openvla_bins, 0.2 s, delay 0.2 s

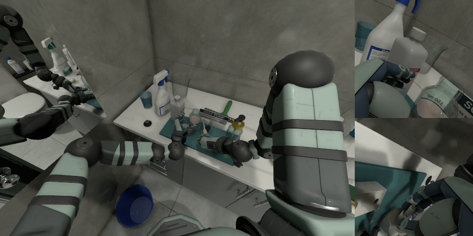R 134 95 622, 9 -25 96, -97 18 14, 9, tips 12 28 104, 20 49 105, 5 49 105, -8 34 50. L 58 9 659, 72 -31 62, 66 55 -50, 81, tips 13 9 104, 17 -86 105, 3 -88 105, -11 -88 102. Base. Head -12 48. Camera 607, 0 -67 -75

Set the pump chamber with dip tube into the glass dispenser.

128 125 124 123 128 131 0 128 128 128 128 128 128 128 128 128 128 128 128 128 128 128 128 128 128 255 128 128 128 128 128 128 128 128 128 128 128 128 128 128 128 128 128
